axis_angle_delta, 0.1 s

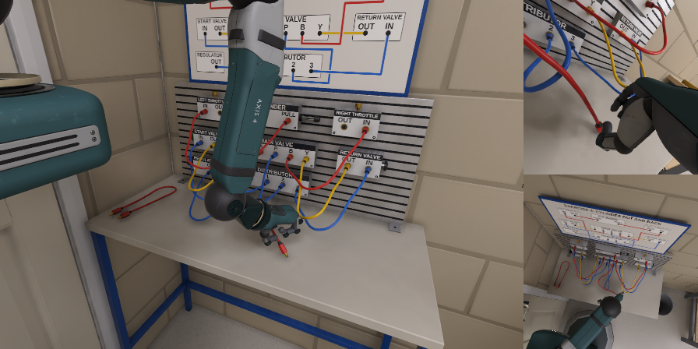R 472 -175 52, 31 2 -95, 76 -60 24, 13, tips 17 27 106, 17 67 107, 6 43 74. Camera -59 -391 466, 81 43 -39, 47 -88 2

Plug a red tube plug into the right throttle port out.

position: 0.1 0.0 -0.7; rotation: -0.07 0.41 0.91 0.1; gripper: 1.3; thumb: 0.0 0.0 0.0; index: 0.0 0.0 0.0; middle: 0.0 0.0 0.0
